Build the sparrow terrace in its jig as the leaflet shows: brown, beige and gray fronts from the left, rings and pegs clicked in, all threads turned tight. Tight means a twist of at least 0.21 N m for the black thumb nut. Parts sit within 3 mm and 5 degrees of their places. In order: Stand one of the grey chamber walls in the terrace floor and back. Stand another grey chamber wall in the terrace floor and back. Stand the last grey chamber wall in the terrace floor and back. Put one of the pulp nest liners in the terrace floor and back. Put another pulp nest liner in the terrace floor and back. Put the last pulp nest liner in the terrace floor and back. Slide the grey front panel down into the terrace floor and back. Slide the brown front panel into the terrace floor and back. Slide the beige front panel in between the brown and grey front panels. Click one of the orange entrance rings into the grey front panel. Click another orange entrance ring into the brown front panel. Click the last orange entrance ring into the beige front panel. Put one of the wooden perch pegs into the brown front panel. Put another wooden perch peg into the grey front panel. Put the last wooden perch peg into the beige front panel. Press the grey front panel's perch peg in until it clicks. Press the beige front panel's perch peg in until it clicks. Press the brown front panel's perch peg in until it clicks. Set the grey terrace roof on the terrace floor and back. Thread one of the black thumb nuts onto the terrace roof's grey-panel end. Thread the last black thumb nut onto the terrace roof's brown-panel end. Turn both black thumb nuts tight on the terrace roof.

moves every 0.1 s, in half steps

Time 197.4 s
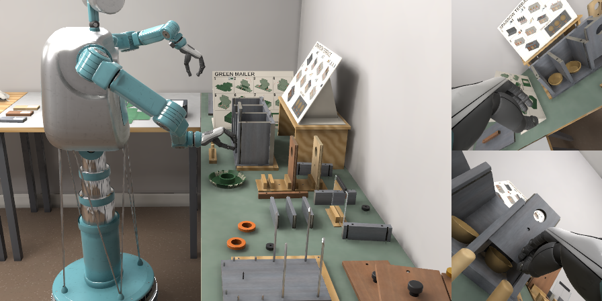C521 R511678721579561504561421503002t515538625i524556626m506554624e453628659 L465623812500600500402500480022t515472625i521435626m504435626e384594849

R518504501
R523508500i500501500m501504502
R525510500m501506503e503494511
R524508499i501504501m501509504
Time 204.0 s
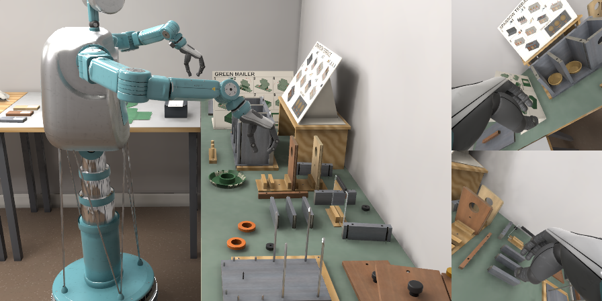C521 R533641616506600500599494490028t515526625i523568626m506568626e436586597 L465623813500600500402500480022t515472625i521435626m504435626e384594849

R528500418499504513500
R520500438499502510500
R513500465
hold
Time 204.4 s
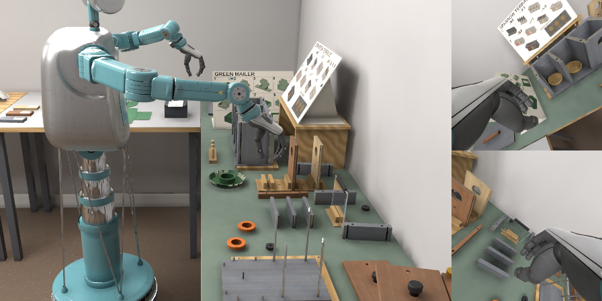C521 R536641605500600500599500489028t515526625i523568626m506568626e440586600 L465623812500600500402500480022t515472625i521435626m504435626e384594849

hold
hold
R499500499 B501502501
B507509506
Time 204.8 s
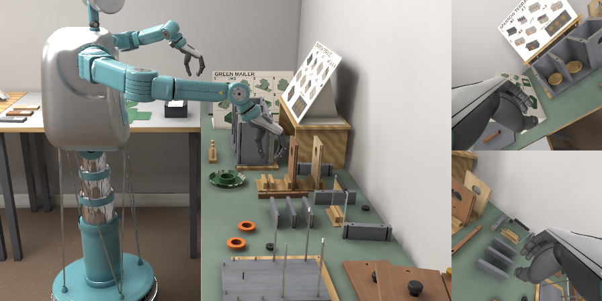C521 R537641605500600500599500489028t515526625i523568626m506568626e440586600 L465623813500600500402500480022t515472625i521435626m504435626e384594850

B515522513
R504500507 B522534520
B527543525
B530548528
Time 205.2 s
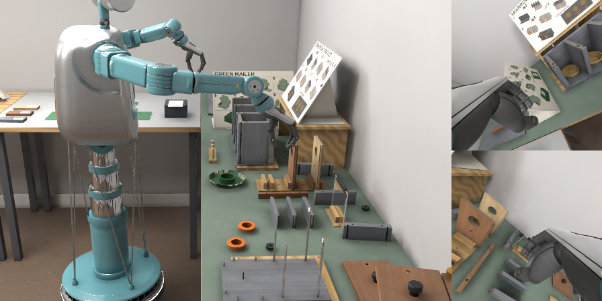C521 R550641635500600500600500496028t515526625i523568626m506568626e452586620 L466623837500600500404500474022t515472625i521435626m504435626e382594865

B530548528
B527543526
B522535521
B515524515
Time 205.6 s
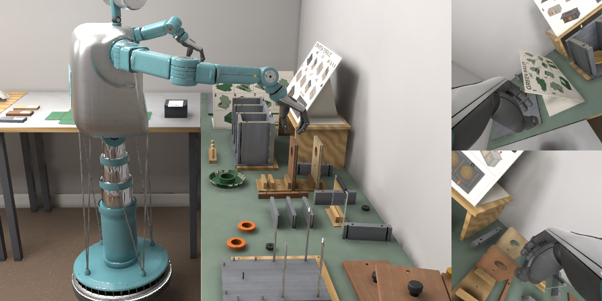C521 R563641669500600499600500503028t515526625i523568626m506568626e468586648 L464623865500600500406500467022t515472625i521435626m504435626e378594887

B507512507
hold
hold
hold
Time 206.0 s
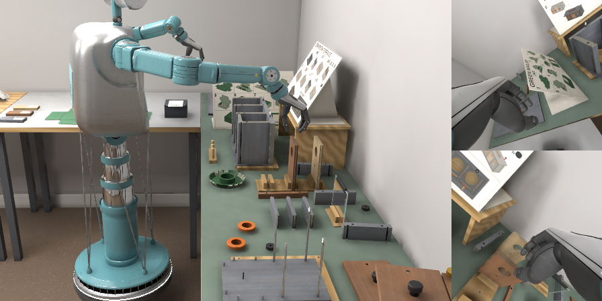C521 R564641671500600500600500504028t515526625i523568626m506568626e469586652 L463623866500600500406500466022t515472625i521435626m504435626e377594891

hold
hold
hold
hold
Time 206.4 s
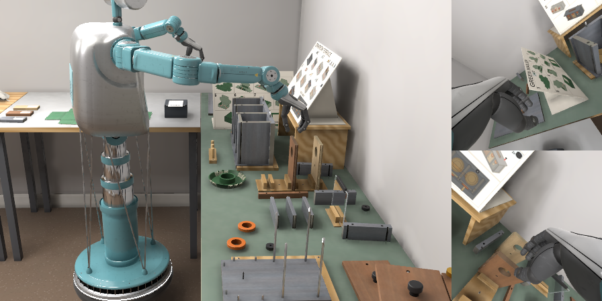C521 R564641671500600500600500504028t515526625i523568626m506568626e469586652 L463623866500600500406500466022t515472625i521435626m504435626e377594890

R504522499
R506542497500498500500
R504554499
R503554497
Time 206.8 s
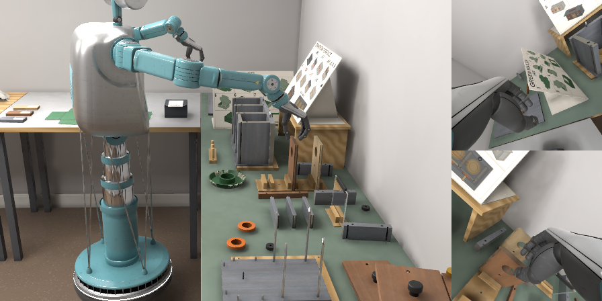C521 R565650671500600500600500505028t515526625i523568626m506568626e470589654 L463623866500600500406500466022t515472625i521435626m504435626e377594891

R500548500
R500536500
R500520500
hold
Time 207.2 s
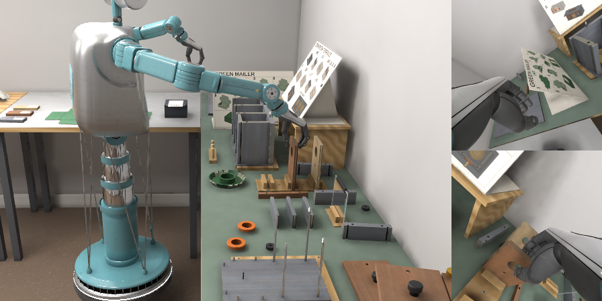C521 R565656671500600500600500505028t515526625i523568626m506568626e471592655 L463623866500600500406500466022t515472625i521435626m504435626e377594891

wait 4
R500498500
hold
hold
hold
Rt500507500i500494500m500494500
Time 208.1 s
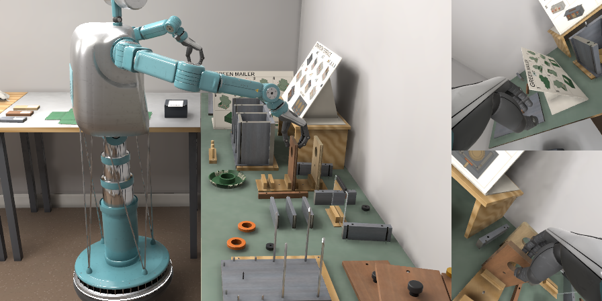C521 R565656671500600500600500505027t515526625i523568626m506568626e471592655 L463623866500600500406500466022t515472625i521435626m504435626e377594891

hold
Ri500494500m500494500
Rt500506500i500493500m500494500
Rt500505500i500494500m500494500
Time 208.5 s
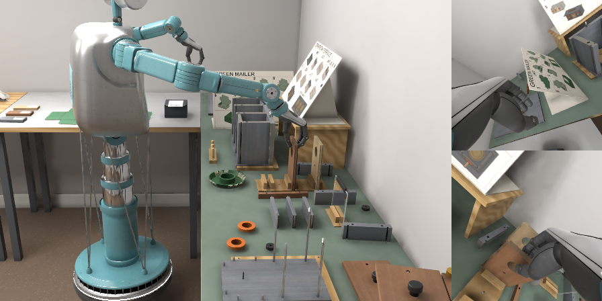C521 R565656671500600500600500505011t516534625i524560626m506560626e471592655 L463623866500600500406500466022t515472625i521435626m504435626e377594891

Rt500505500i500493500m500494500
Rt500502499i500497499m500498499
Rt501513495i499494497m500495497
Rt502524490i498490495m499491494
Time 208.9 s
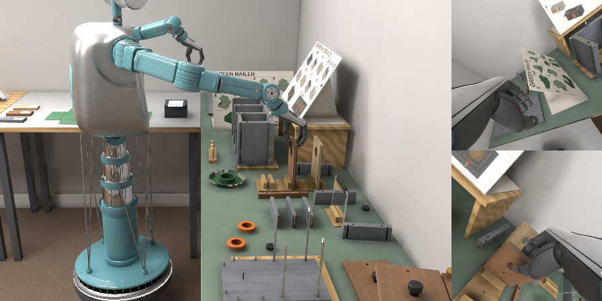C521 R565656670500600500600500504008t516535624i524557626m507558625e471592655 L463623866500600500406500466022t515472625i521435626m504435626e377594891

R500500500t503530487i497486494m499487493
R500484500
R500458500t503527488
R500428500
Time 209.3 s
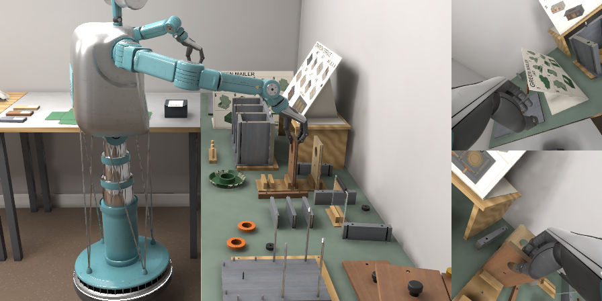C521 R565651670500600500600500504006t515536624i524557625m506558625e471591654 L463623866500600500406500466022t515472625i521435626m504435626e377594891

R499406501i497485494
R497398514
R494404537e499462499
R490416558499500501500
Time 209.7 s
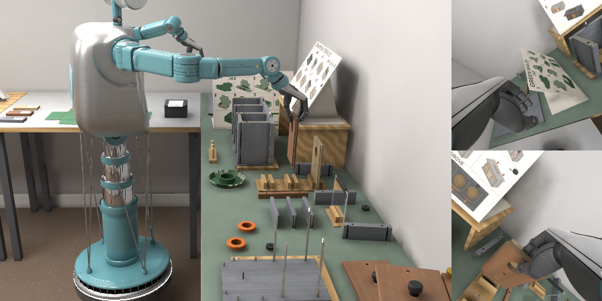C521 R564631675501600500600500505006t515537624i523558625m506558625e470584653 L463623866500600500406500466022t515472625i521435626m504435626e377594891

R489424574
R487432583499500501500
R487434586497500500500
R486434585
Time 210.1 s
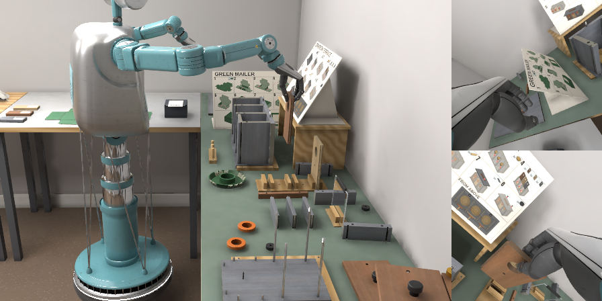C521 R561617692500600498600500504006t515537624i523558625m506558625e473578657 L463623866500600500406500466022t515472625i521435626m504435626e377594891

R486432585
R486434585497500500500e523464542
R487434586e521460547
R486434588
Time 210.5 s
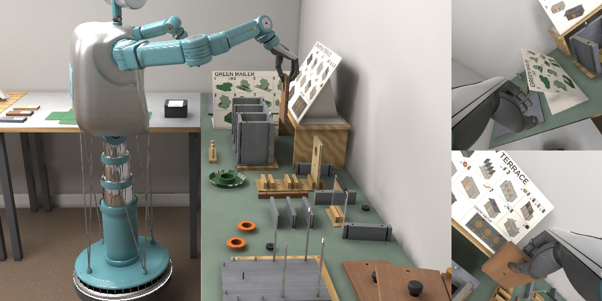C521 R559605708501600497600500504006t515537624i523558625m506558625e477571665 L463623866500600500406500466022t515472625i521435626m504435626e377593890

R486434585499500501500
R484434586497500500500
R480440588
R473454592497500500500
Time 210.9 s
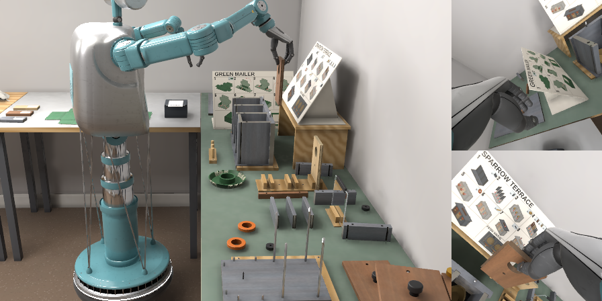C521 R555590729500600495600500504006t515537624i523558625m506558625e481565677 L463623866500600500406500466022t515472625i521435626m504435626e377594891

R466468593e507472555
R456486595497500500500e504478550
R449500593e506484548
R446514590497500500500e504492544
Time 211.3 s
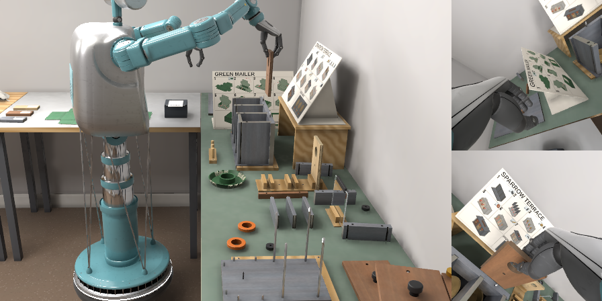C521 R545588748500600493600500504006t515537624i523558625m506558625e483560689 L463623866500600500406500466022t515472625i521435626m504435626e377594891

R443518588e506494548
R442522589497500500500e504498552
R442520589e503496559
R442520589e500494565
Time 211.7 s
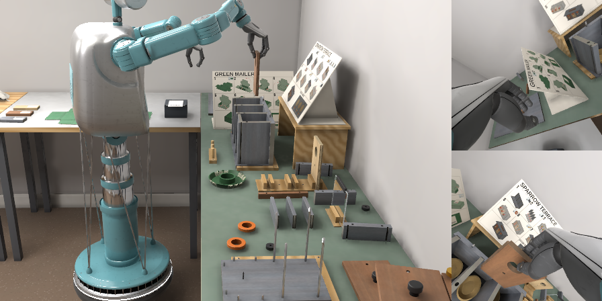C521 R533593767501600492600500504006t515537624i523558625m506558625e484559700 L463623866500600500406500466022t515472625i521435626m504435626e377593891

R442520589497500500500
R443520588
R443520588
R446520585
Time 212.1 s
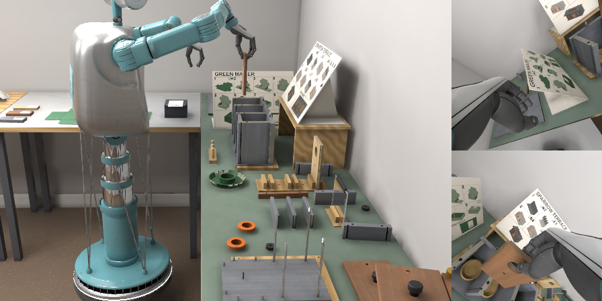C521 R521598785501600490600500504006t515537624i523558625m507558625e483559715 L463623866500600500406500466022t515472625i521435626m504435626e377594891

R449522579497498500500
R460528559
R479534530e494508525
R496530507
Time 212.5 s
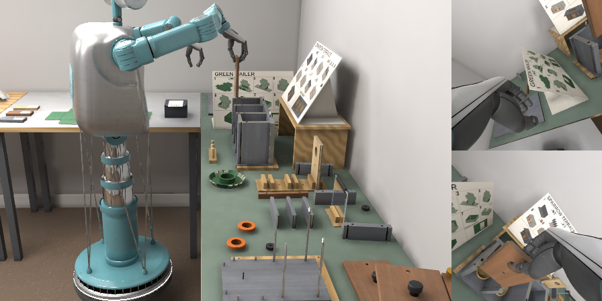C521 R514604796501599489600500505006t515537624i523558625m507558625e481561727 L463623866500600500406500466022t515472625i521435626m504435626e377593891

hold
hold
hold
R496504501500500497500
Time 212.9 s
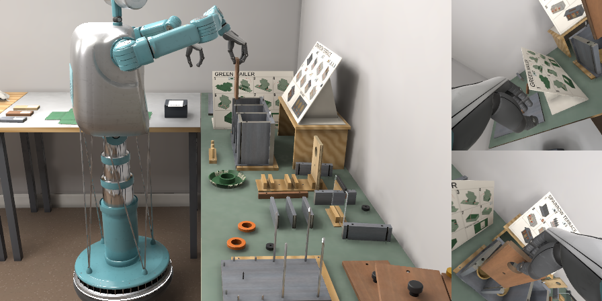C521 R514605796501599489600500505006t515537624i523558625m507558625e481562727 L463623866500600500406500466022t515472625i521435626m504435626e377593891

R494510503
R494514503499498499500
R497512503
R497510503
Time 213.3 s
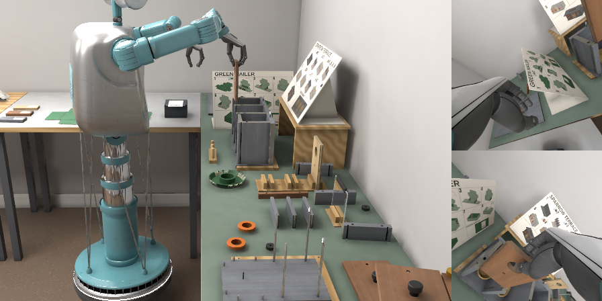C521 R513608796502599488600498506006t515537624i523558625m507558625e481563727 L463623866500600500406500466022t515472625i521435626m504435626e377593891

R494508503
R497506503
R503502503
R507500501
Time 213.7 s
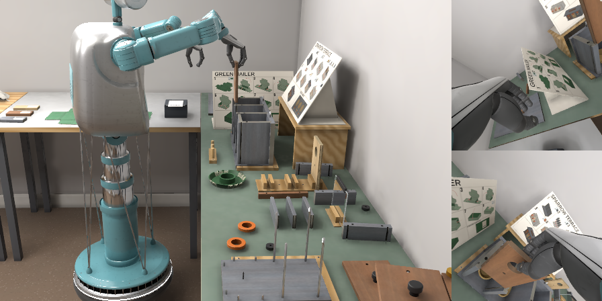C521 R513609797502599488600498506006t515537624i523558625m507558625e481564727 L463623866500600500406500466022t515472625i521435626m504435626e377593891

R506500497503500500500
R501502490506500500500
R499502484508500500500
R496502484508500500500
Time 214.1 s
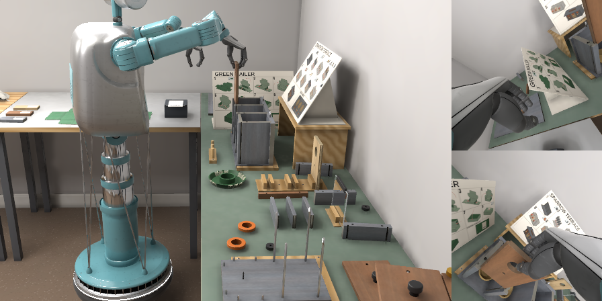C521 R514610795502600493600498506006t515537624i523558625m507558625e482564724 L463623866500600500406500466022t515472625i521435626m504435626e377593891

R494504486507500501500
R499504487506500500500
R504504490506502500500
R504504493
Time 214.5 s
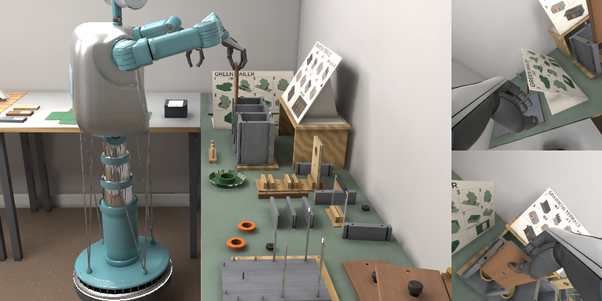C521 R514611793502600497600498505006t515537624i523558625m507558625e484566719 L463623866500600500406500466022t515472625i521435626m504435626e377593891

R500504494501500501500
hold
hold
hold
R500514500501500499500
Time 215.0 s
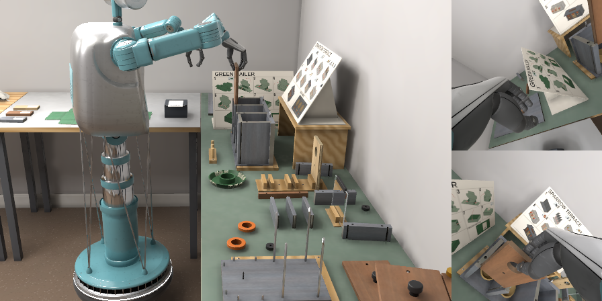C521 R514612792502600497600499505006t515537624i523558625m507558625e484566718 L463623866500600500406500466022t515472625i521435626m504435626e377593891

R500530500
R501550499503500500500
R501562499e507530496
R500574497e506530500
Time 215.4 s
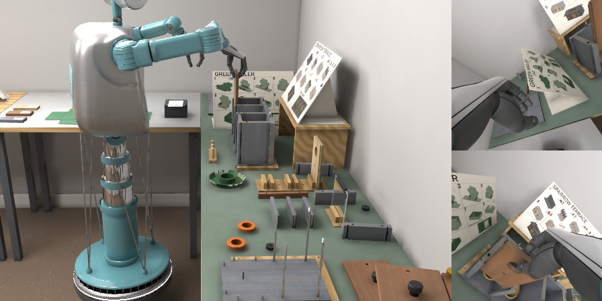C521 R514622792502600499600498505006t515537624i523558626m507558625e486571717 L463623866500600500406500466022t515472625i521435626m504435626e377594891

R500578500
R500580500
R500582500
R500578500
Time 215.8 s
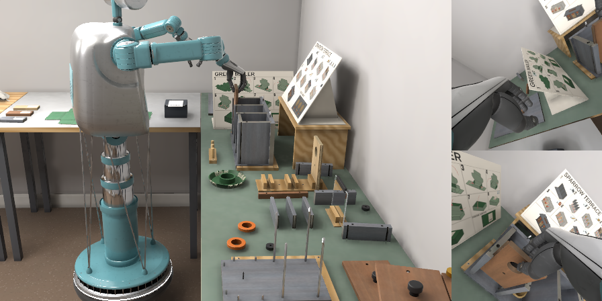C521 R514639792502600499600498505006t515537624i523558625m507558625e486580718 L463623866500600500406500466022t515472625i521435626m504435626e377594891

R500572500
R500558500e499526507
R500542500
R500528500
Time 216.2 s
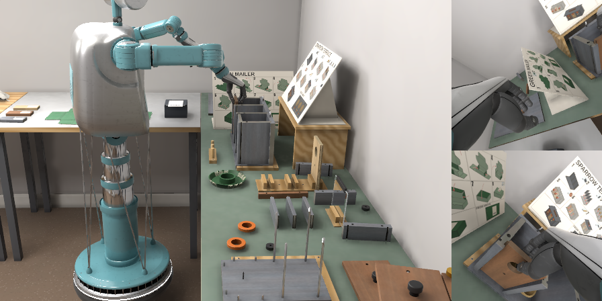C521 R514652792502600499600498505006t515537624i523558626m507558625e486586719 L463623866500600500406500466022t515472625i521435626m504435626e377594891

R500522500
R500512500
hold
R500504500
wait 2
